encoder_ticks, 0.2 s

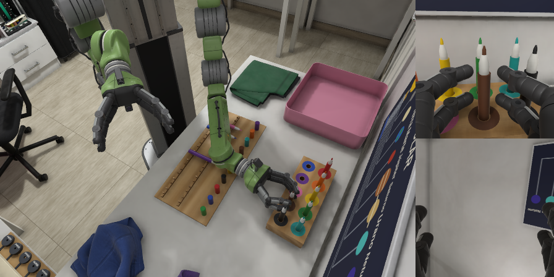R joints -9 -31 59 121 140 85 68, 535 -193 1184, 97 -11 -21, 9 99 -10, 126, tips 18 -74 147, 18 74 147, -18 74 147, -18 -74 147. L joints -22 16 4 57 66 56 0, 704 138 851, 91 41 -4, 41 -91 -2, 26, tips 18 21 147, 18 -21 147, -18 -21 147, -18 21 146. Torso joints 686. Base. Camera 942 -183 1634, -57 21 -80, 43 90 -7
1949,1690,2716,3429,3642,3014,2816,126,18,-74,147,18,74,147,-18,74,147,-18,-74,147,1792,2226,2098,2696,2798,2682,2048,26,18,21,147,18,-21,147,-18,-21,147,-18,21,146,686,0,0,2048

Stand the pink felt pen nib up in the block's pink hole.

1949,1689,2716,3429,3641,3014,2816,126,18,-74,147,18,74,147,-18,74,147,-18,-74,147,1792,2182,2149,2756,2886,2670,1945,26,18,21,147,18,-21,147,-18,-21,146,-18,21,146,686,0,0,2048
